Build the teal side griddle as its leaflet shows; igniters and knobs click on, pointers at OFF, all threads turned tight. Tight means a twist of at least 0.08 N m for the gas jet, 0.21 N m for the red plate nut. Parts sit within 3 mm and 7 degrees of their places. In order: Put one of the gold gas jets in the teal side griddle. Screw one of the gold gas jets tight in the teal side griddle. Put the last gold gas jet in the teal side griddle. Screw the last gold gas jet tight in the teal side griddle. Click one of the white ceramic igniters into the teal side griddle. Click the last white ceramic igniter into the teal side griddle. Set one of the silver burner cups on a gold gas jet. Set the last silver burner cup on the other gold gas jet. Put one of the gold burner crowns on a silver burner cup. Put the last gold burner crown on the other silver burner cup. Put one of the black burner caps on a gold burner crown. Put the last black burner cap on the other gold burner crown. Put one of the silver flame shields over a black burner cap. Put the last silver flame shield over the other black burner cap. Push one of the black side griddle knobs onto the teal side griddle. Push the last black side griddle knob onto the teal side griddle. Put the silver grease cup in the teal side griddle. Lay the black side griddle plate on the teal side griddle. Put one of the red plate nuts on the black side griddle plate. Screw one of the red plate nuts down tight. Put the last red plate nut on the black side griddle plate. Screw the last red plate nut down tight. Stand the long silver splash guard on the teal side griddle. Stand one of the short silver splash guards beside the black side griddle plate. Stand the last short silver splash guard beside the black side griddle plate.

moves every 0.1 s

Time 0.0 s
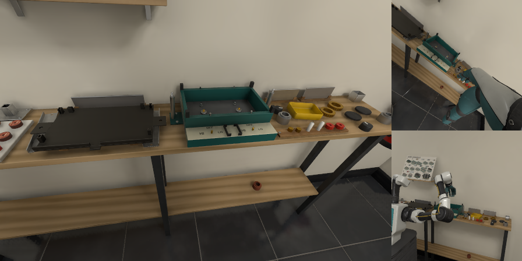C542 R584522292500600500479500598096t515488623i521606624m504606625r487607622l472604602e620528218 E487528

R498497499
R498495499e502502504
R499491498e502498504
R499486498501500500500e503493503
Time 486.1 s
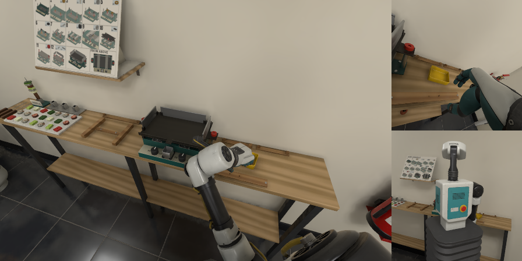C541 R537629354519597517572474564050t514514624i524579625m507579625r490540566l479539560e531635269 E472540

hold
hold
hold
hold
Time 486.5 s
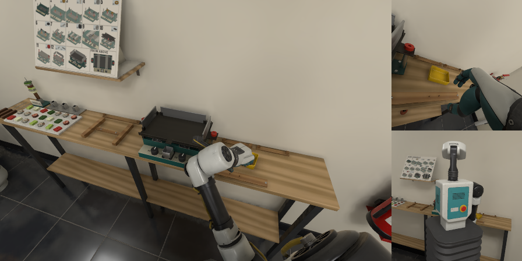C541 R537629354519597517572474564050t514514624i524579625m507579625r490540566l479539560e531635269 E472540

hold
hold
hold
hold
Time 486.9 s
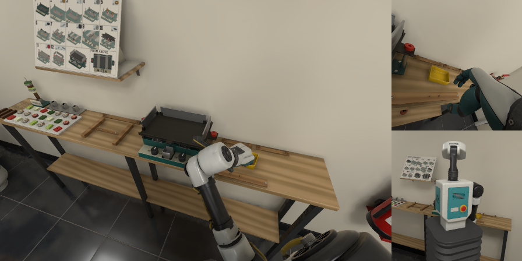C541 R537629354519597517572474564050t514514624i524579625m507579625r490540566l479539560e531635269 E472540

done
